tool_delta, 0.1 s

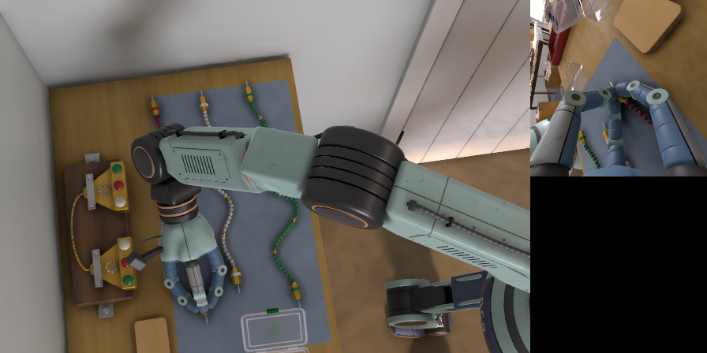R -90 1287 192, 20 59 -78, -16 81 57, 3, tips 0 -9 144, 10 -1 144, -10 -1 144. Base. Camera 1299, 1 96 30, 100 -1 0

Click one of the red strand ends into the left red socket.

R500502501500500500514t500517489i471492479m529491479 B500500500
